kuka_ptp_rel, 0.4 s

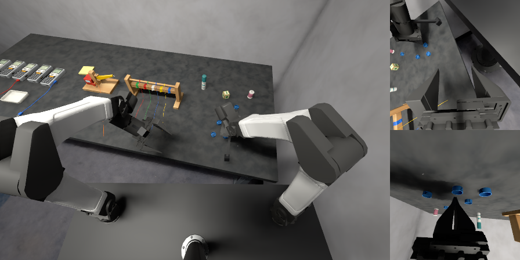R joints 31 15 127 8 116 36, 408 -153 32, 61 -15 -78, 22 98 -2, 0. L joints 9 3 121 55 49 67, 291 119 160, -9 -65 -76, -85 44 -28, 75. Camera 22 1 691, 52 1 -85, 1 -100 0

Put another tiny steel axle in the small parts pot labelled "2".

R: PTP_REL {A1 0.66, A2 0.06, A3 0.45, A4 -0.16, A5 0.20, A6 0.46}
R: GRIP(0.0)
